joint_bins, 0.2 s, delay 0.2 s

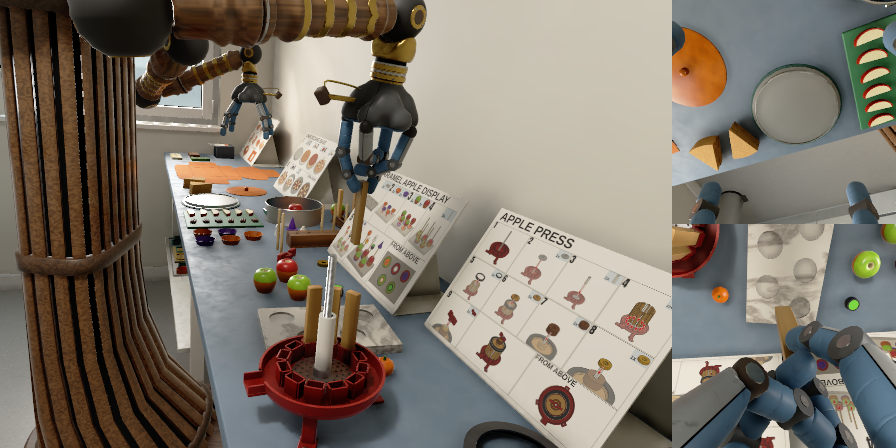R joints 72 87 -83 111 96 -98 -24, 582 -403 317, -8 8 -99, 43 90 4, 0, tips 0 34 120, 17 -2 181, -2 18 181, 18 0 147. L joints -49 -66 103 139 83 -116 138, 216 600 287, 0 0 -100, 71 -71 0, 195, tips 0 110 179, 110 0 179, 0 -110 179, -110 0 179. Torso joints 445. Base. Camera 495 -1229 479, 5 96 -28, 100 -2 9

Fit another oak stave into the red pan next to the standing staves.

136 129 129 115 126 124 106 0 128 128 128 128 128 128 128 128 128 128 128 128 128 128 128 128 128 128 128 255 128 128 128 128 128 128 128 128 128 128 128 128 127 128 128 128
